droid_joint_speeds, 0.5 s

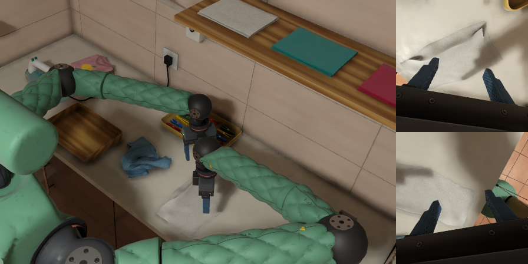R joints 102 47 -113 126 -93 80 133, 610 -186 151, -1 -12 -99, -82 -56 8, 80. L joints 77 26 -81 100 80 -88 -55, 757 -43 152, 0 -13 -99, 79 -60 8, 80. Torso joints 786. Base. Camera -224 -679 1340, 61 41 -68, 62 -78 8

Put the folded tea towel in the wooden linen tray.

[-0.02, 0.08, 0.02, -0.15, 0.05, -0.10, 0.37, 0.27, -0.01, -0.03, -0.01, 0.11, -0.07, -0.12, 0.77, 0.27, -0.003, 0.000, 0.000, 0.000]
